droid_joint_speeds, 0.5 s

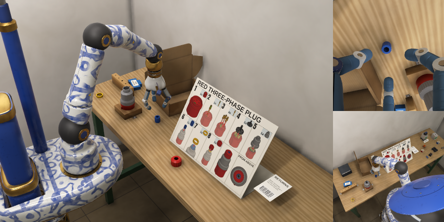R joints -23 21 0 108 0 51 -112, 458 166 968, 0 0 -100, -71 70 0, 59, tips 0 -37 146, 32 19 146, -32 19 147. Torso joints 533. Base. Camera -125 -1140 1980, 35 72 -59, 89 -45 -2

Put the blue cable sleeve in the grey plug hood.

[0.01, 0.07, 0.01, 0.02, 0.00, -0.08, -0.02, 0.64, 0.000, 0.008, 0.000, -0.008, -0.004, 0.000, 0.010, -0.007, 0.000, 0.000, 0.000, 0.000, 0.000]
